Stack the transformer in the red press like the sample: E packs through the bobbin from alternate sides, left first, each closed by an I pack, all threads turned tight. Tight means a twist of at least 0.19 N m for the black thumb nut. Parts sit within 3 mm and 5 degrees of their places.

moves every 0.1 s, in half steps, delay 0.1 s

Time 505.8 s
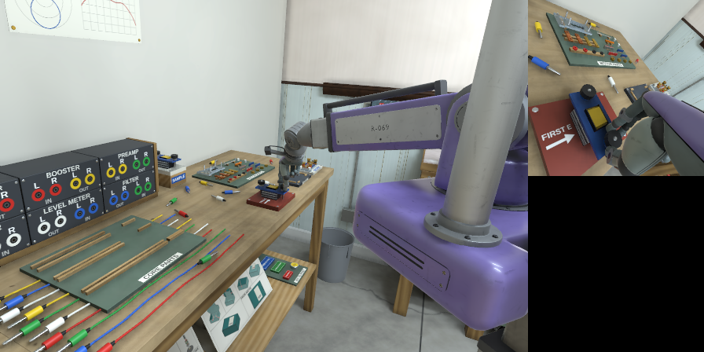C518 R522599524500600500497500600016t510532621i524563623m507564622r492528565l483531557e541543476

R504498499499522498500
hold
Rt511522491m499488495
hold
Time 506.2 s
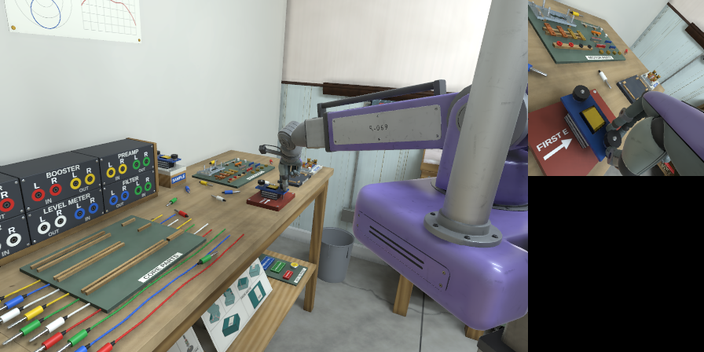C518 R522599524500600500509500600015t510533621i524563623m506564622r492529564l483531557e537543475

R502498499t512522491
R502498499498502501500
R502498499498510501500
R502498499500522500500t513523490i497487496
R502498499500538500500
R502498499500546500500
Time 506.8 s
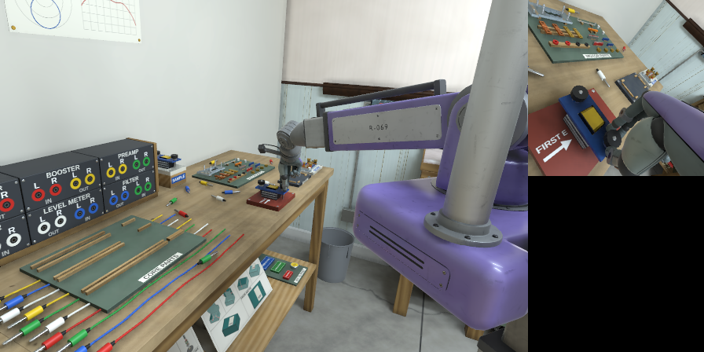C518 R522599524500600500515500599015t510533621i524563623m506563622r492529564l483531557e536543476

R500498500500542500500
R500498500500534500500t515523490
R500498500500520500500
hold
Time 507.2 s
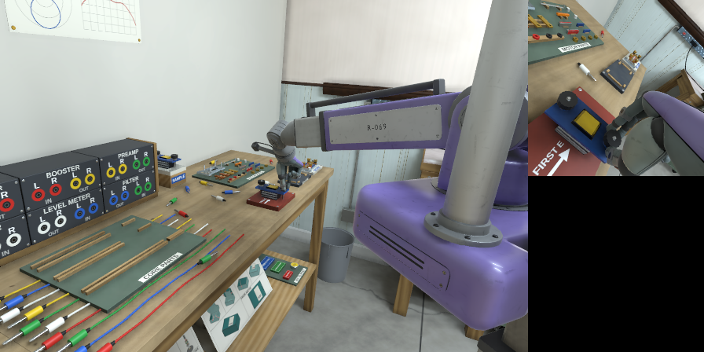C518 R522599524500600500541500591015t510533621i524563623m506563622r492529564l483531557e530543477

hold
Rt512518493i498490497m499491496
Rt505506498i499497499m500497499r500500499
Rt500499500i500501500m500501500r500499500
Rr499500500
Rt501499500i500501500m500501500r500501500
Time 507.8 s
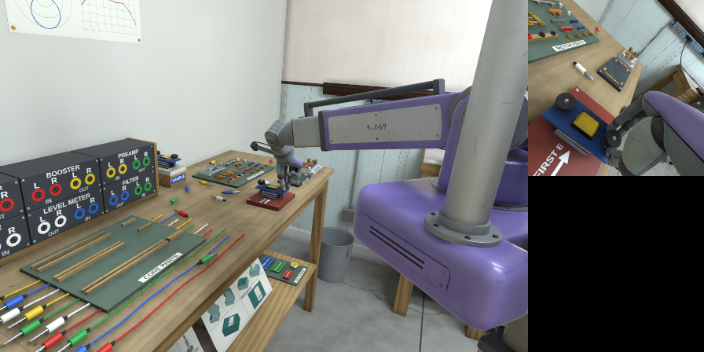C518 R522599524500600500543500590017t509532621i524564623m506565622r492529564l483531557e529543478

hold
Rt501497500i500503500m500502500r500500499
Rt503493500i500505500m500506500r500500503l500500504
Rt505494501r499500507
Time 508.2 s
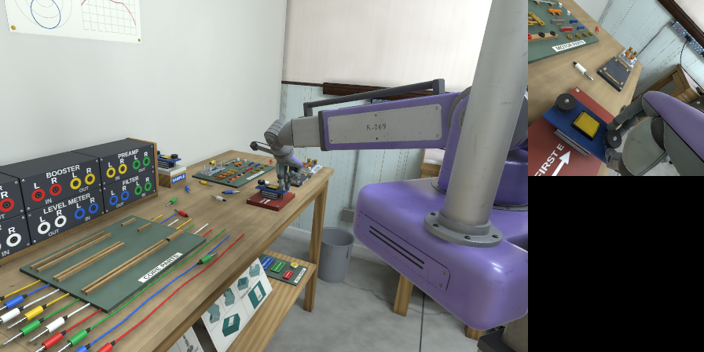C518 R522599524500600500544500590023t510529621i524567623m506567622r492529564l483531557e528543478

Rt504497501m500503500l500500508
Rm500499500l500500507
Rt501501500r500501503l500501507
Rr500501503l500501506
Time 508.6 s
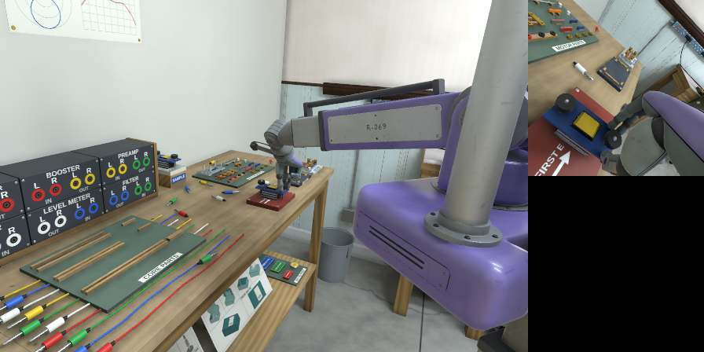C518 R522599524500600500544500590031t514524622i524570623m506570622r492530572l482531565e528543478

Rr500501503
Rr499501503
Rl500501502
R502490499r500500501
R502472499
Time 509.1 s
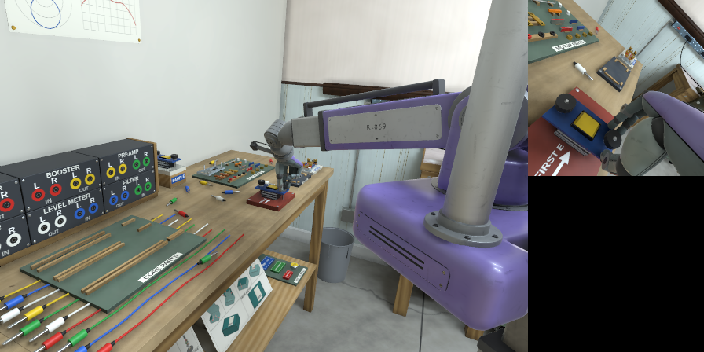C518 R522599524500600500544500590030t514525622i524570623m506570622r491531578l481532570e528543478

R501450497
R498430494
R480426486500498500500
R454434472500496500500
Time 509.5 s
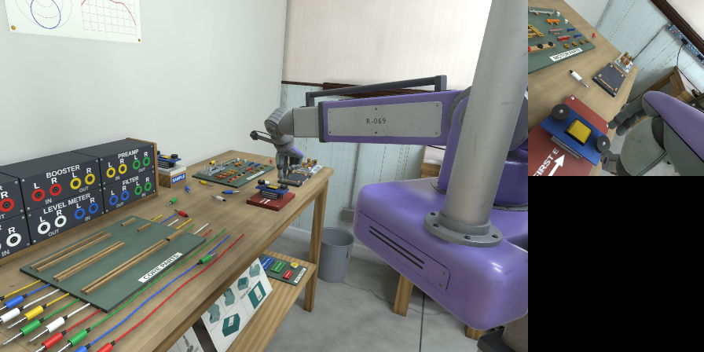C518 R521589523500600500544500590030t514525622i524570623m506570622r492531578l481532570e528536477

R429448458500494500500
R418458451500492500500
R418466451500492500500
R422470454498492501500
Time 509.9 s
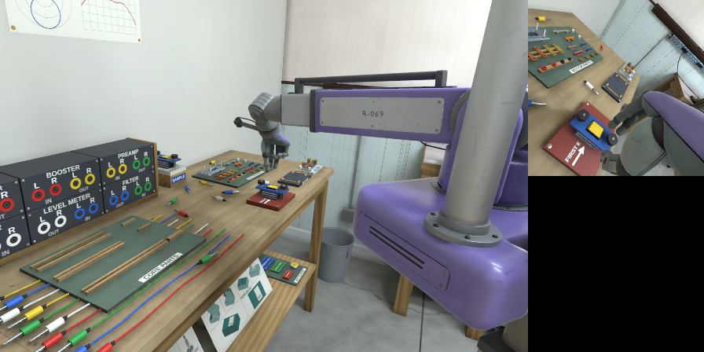C518 R507579515501600500540499592030t514525622i524570623m506570622r492531578l481532570e519527471

R434476460498494501500
R450480469499496503500
R472488481
R488494491501498502500
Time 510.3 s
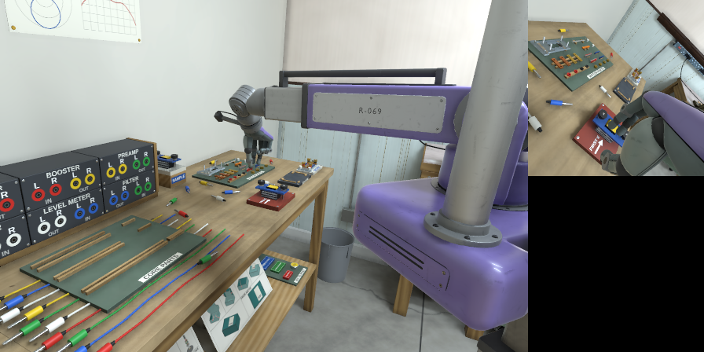C518 R495575508500600500537500593030t514525622i524570623m506570622r492531578l482532570e508523465

hold
hold
hold
hold
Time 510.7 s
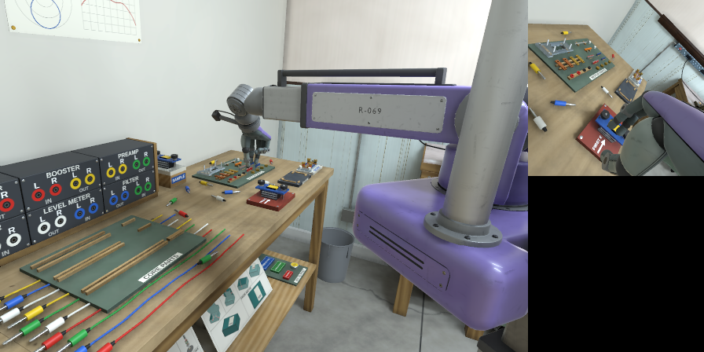C518 R494574508500600500536500593030t514525622i524570623m506570622r492531578l481532570e507523464

hold
hold
hold
hold
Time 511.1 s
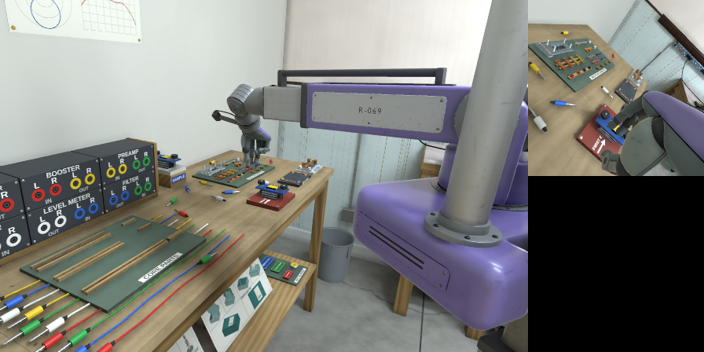C518 R494574508500600500536500593030t514525622i524570623m506570622r492531578l481532570e507523464

hold
hold
hold
hold
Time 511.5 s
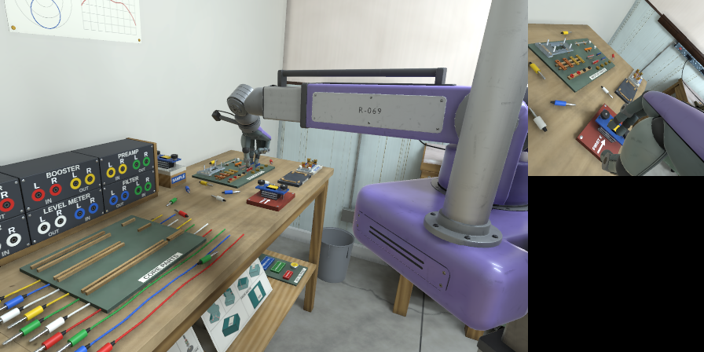C518 R494574508500600500536500593030t514525622i524570623m506570622r492531578l481532570e507523465

done
